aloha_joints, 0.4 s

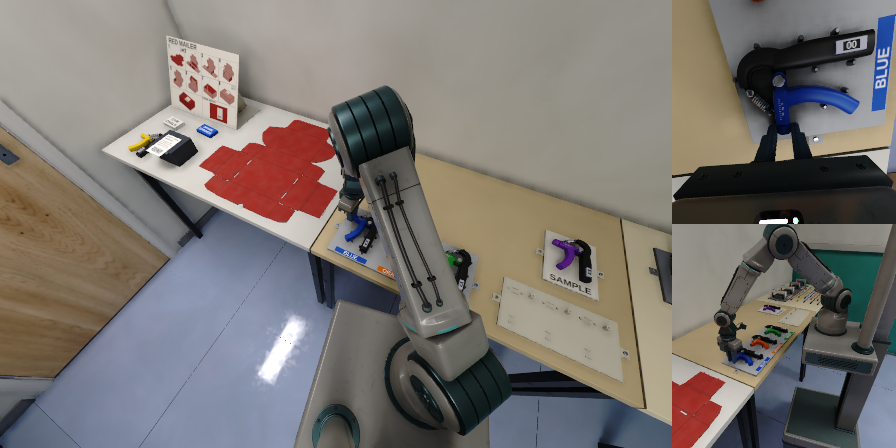R joints -46 47 -20 105 25 32 117, 493 262 850, 1 -1 -100, -96 27 -1, 20. Torso joints 565. Base. Camera -9 171 1563, 53 16 -84, 29 -96 0
[-0.809, 0.818, -0.341, 1.827, 0.442, 0.567, 2.040, 0.18, 0.565, 0.000, 0.000, 0.000]

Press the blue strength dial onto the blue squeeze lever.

[-0.795, 0.803, -0.337, 1.857, 0.445, 0.549, 2.020, 0.00, 0.565, 0.000, 0.000, 0.002]
